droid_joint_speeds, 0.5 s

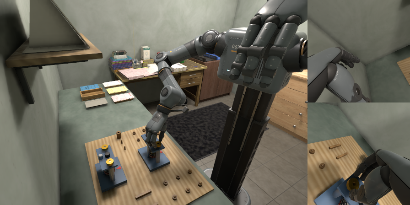R joints 32 60 -65 119 19 -60 70, 525 -145 153, 0 0 -100, 99 14 0, 31, tips 17 23 124, 26 70 124, 6 71 125, -13 40 67. L joints 153 73 -131 112 106 -57 56, 579 178 586, 0 0 -100, -100 -1 0, 96, tips 17 13 122, 29 -106 123, 6 -107 125, -18 -107 121. Torso joints 829. Base. Camera 917 282 674, -57 -66 -48, -76 65 1

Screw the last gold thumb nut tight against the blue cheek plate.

[0.70, 0.26, -0.48, -0.21, 1.77, 0.89, -2.31, 0.69, 0.000, 0.000, 0.000, 0.000, 0.000, 0.000, 0.000, 0.000, 0.000, 0.000, 0.000, 0.000, 0.01, 0.00, 0.00, 0.00, 0.00, 0.00, 0.01, 0.00, 0.000, 0.000, 0.000, 0.000, 0.000, 0.000, 0.000, 0.000, 0.000, 0.000, 0.000, 0.000, 0.000, 0.000, 0.000, -0.002]
